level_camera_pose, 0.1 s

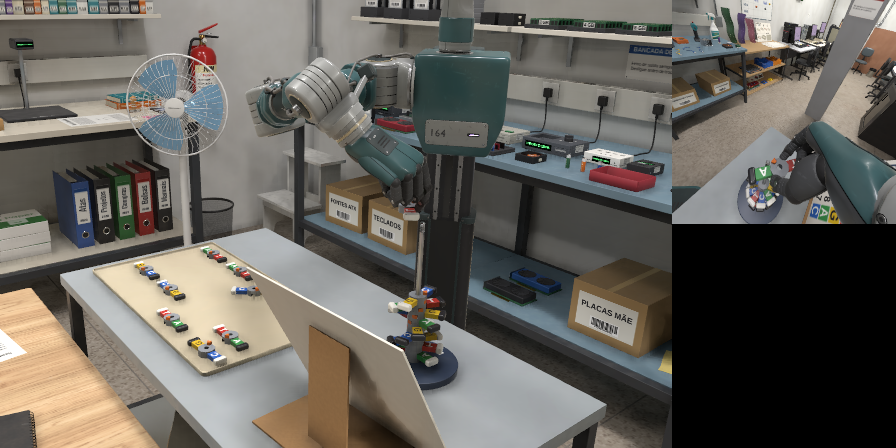R 117 309 988, 24 91 34, 82 -1 -57, 13, tips 15 27 124, 15 65 125, 7 44 64, -10 42 57, -22 41 52. Base. Camera 1457, 1 33 94, 100 -2 0
R529577497524591534582499443013t500500500i500500500m500500500r500500500l500500500 B500500500

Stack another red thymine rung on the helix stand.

R530577497524591534582499443000t501513497i501488497m500500499l500500499
